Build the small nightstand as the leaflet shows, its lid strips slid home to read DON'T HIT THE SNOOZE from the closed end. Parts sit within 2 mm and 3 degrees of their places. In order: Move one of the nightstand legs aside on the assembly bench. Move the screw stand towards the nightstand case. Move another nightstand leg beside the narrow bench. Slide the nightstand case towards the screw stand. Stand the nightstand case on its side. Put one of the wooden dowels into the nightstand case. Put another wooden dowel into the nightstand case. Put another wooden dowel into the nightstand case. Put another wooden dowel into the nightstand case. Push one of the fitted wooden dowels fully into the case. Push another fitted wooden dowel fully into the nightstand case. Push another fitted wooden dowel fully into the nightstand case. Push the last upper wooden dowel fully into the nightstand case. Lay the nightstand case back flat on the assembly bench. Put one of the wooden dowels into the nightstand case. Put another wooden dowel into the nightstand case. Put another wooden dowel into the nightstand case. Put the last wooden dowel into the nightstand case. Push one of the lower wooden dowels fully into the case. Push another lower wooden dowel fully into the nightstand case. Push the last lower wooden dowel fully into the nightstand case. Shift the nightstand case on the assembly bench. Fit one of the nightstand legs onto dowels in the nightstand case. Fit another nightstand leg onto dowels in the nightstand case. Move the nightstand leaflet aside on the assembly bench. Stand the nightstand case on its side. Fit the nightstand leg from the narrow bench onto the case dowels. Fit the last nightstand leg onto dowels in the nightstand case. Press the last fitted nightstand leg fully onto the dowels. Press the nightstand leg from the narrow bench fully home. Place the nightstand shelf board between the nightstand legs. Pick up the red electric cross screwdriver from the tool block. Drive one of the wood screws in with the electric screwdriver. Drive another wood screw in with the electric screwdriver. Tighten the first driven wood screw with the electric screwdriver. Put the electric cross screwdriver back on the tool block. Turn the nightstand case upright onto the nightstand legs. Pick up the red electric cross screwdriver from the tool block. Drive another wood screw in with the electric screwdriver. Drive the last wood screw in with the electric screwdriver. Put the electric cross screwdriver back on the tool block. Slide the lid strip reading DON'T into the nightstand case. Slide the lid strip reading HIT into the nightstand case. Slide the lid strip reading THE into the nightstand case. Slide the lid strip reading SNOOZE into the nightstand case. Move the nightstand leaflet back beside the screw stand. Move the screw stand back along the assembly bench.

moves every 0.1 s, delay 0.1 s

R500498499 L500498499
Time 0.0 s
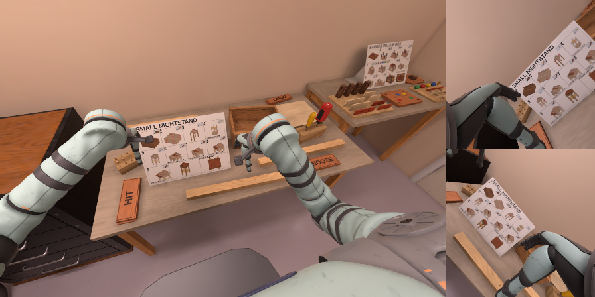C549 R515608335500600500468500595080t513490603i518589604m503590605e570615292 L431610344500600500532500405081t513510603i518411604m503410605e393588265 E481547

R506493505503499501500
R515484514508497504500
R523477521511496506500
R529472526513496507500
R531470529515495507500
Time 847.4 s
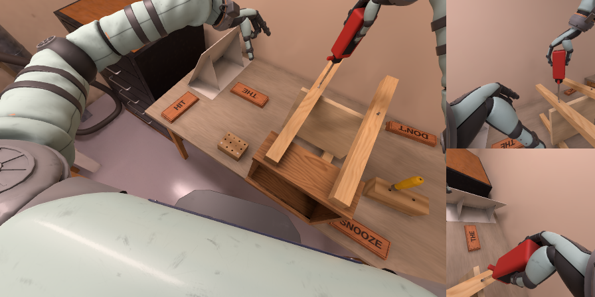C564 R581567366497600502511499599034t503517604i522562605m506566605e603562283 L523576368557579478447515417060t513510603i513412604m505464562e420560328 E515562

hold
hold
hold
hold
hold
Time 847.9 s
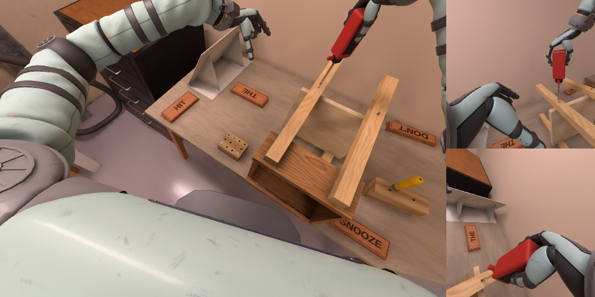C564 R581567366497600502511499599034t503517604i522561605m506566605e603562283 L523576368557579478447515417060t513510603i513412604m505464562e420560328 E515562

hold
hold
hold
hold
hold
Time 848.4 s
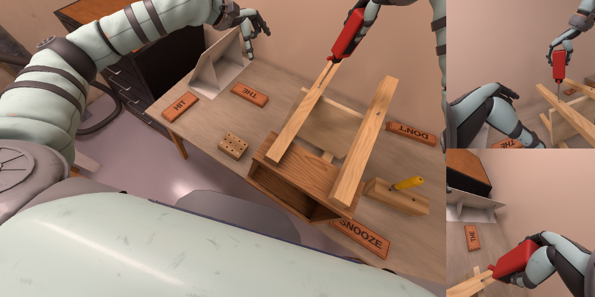C564 R581567366497600502511499599034t503517604i522561605m506566605e603562283 L523576368557579478447515417060t513510603i513412604m505464562e420560328 E515562

hold
hold
hold
hold
hold
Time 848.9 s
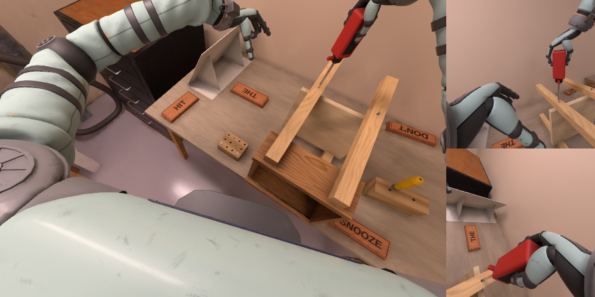C564 R581567366497600502511499599034t503517603i522561605m506566605e603562283 L523576368557579478447515417060t513510603i513412604m505464562e420560328 E515562

hold
hold
R501507500
R501505500
hold
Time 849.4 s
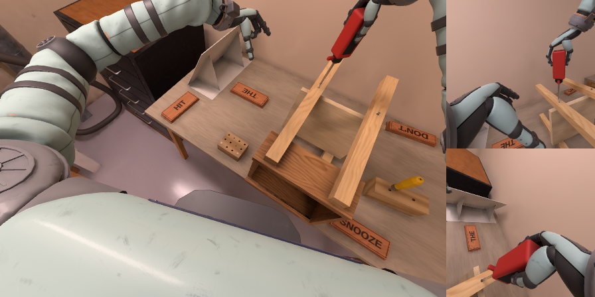C564 R581567366497600502511499599034t503517603i522561605m506566605e603562283 L523576368557579478447515417060t513510603i513412604m505464562e420560328 E515562

R500504499
hold
R500504498499500500500
R501504497
hold
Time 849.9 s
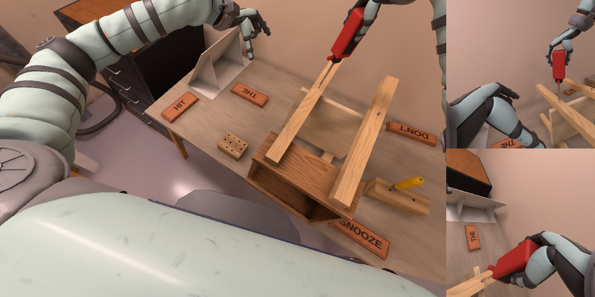C564 R580567366497600501511499599034t503517604i522561605m506566605e603561283 L523576368557579478447515417060t513510603i513412604m505464562e420559327 E515562

R502504498
R503504498
R502504499
R502504500
R501504501
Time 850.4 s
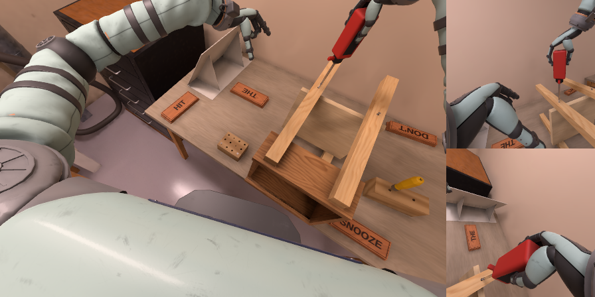C564 R581567365497600501511499599034t503517604i522561605m506566605e603561283 L523576368557579478447515417060t513510603i513412604m505464562e420559327 E515562

R500504501
hold
R499503500
R498504499
hold
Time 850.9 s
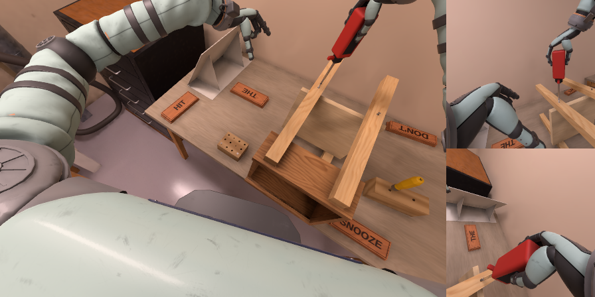C564 R581567366497600501511500599034t503517604i522561605m506566605e603561283 L523576368557579478447515417060t513510603i513412604m505464562e420559327 E515562

R499504498
R500504497
hold
R501503497
R502504498
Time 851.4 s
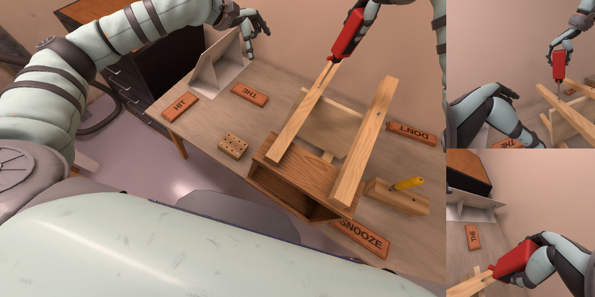C564 R580567366497600501511499599034t503517604i522561605m506566605e603561283 L523576368557579478447515417060t513510603i513412604m505464562e420559327 E515562

R503504498
Rt512542480i495474491
R502504500
hold
R500503501
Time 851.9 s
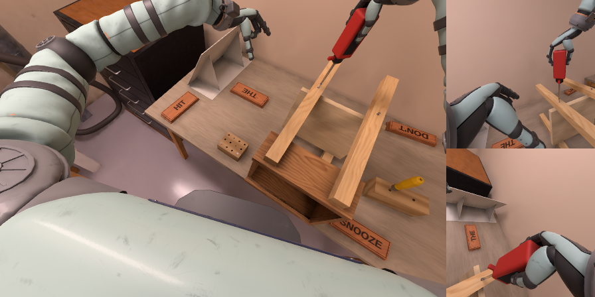C564 R581567365497600501511499599034t503517603i518562605m505566605e603562283 L523576368557579478447515417060t513510603i513412604m505464562e420559327 E515562

hold
R499502498
hold
R500503498
hold
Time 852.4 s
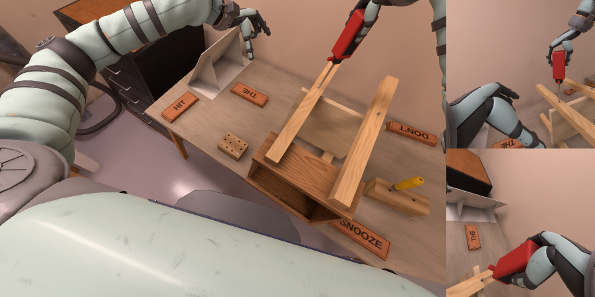C564 R581568366497600501511499599034t502517603i518562605m504566605e603562283 L523576367557579478447515417060t513510603i513412604m505464562e420559327 E515562

hold
R500502499t513542482
hold
hold
hold
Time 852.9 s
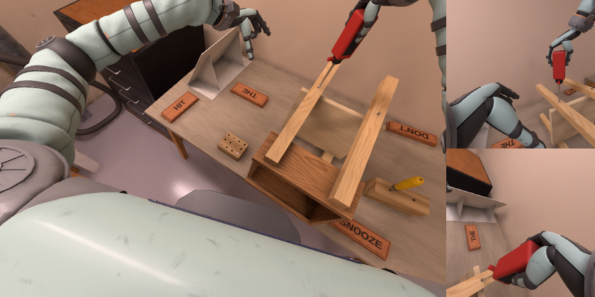C564 R581568366497600501511499599034t501517603i518562605m504566605e603562283 L523576367557579478447515417060t513510603i513412604m505464562e420559327 E515562

hold
hold
hold
hold
hold
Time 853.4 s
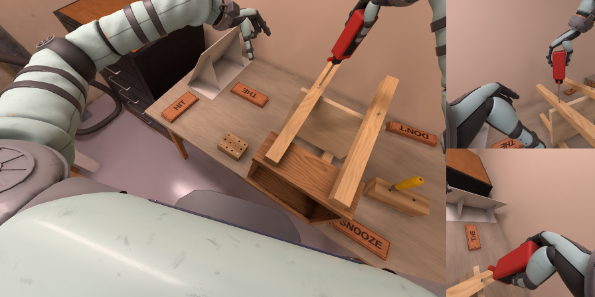C564 R581568366497600501511499599034t500517603i518562605m504566605e603562283 L523576367557579478447515417060t513510603i513412604m505464562e420559327 E515562

hold
hold
hold
hold
hold
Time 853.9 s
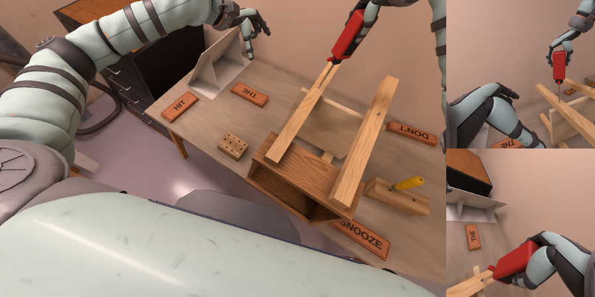C564 R581568366497600501511499599034t500517603i518562605m504566605e603562282 L523576367557579478447515417060t513510603i513412604m505464562e420559327 E515562

hold
hold
hold
R500503498
R500505498
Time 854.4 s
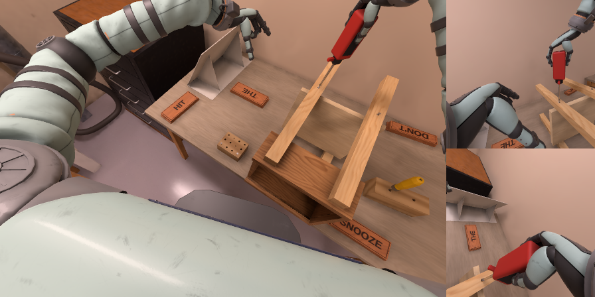C564 R581568366497600501511499599034t500517603i518562605m504566605e603562282 L523576367557579478447515417060t513510603i513412604m505464562e420559327 E515562

R501506498
R501507499
hold
hold
R501507500
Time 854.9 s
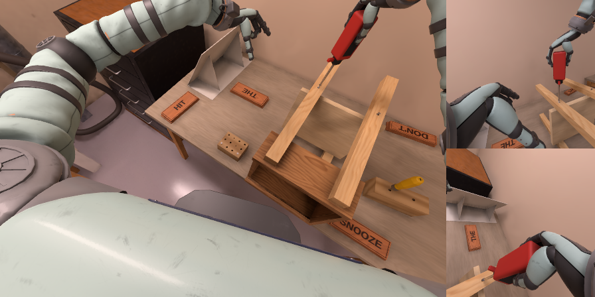C564 R581569366497600502511499599033t499518602i518562605m505567605e604562283 L523576368557579478447515417060t513510603i513412604m505464562e420560328 E515562

R501508499
hold
hold
R502508499t518541483m498481494
hold
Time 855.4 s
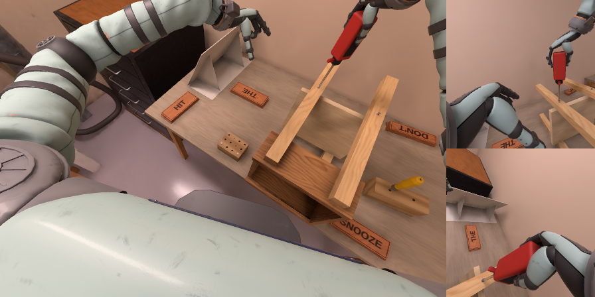C564 R581569366497600502511499599033t497518602i518561605m505567605e604563283 L523576368557579478447515417060t513510603i513412604m505464562e420560328 E515562

hold
R501508499
R501508499
R502508499
R502508499
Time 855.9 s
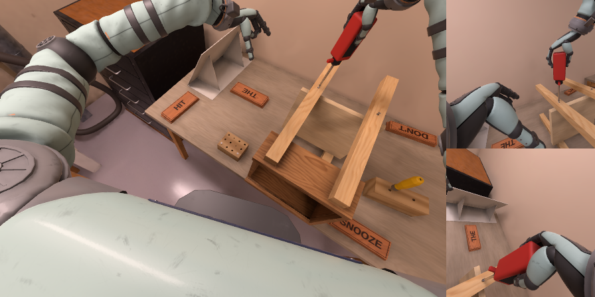C564 R581569366497600502510499599033t498518602i517561605m503567605e603563283 L523576368557579478447515417060t513510603i513412604m505464562e420559328 E515562

R502509499t519541483
hold
Rt518542482m501482495
hold
hold
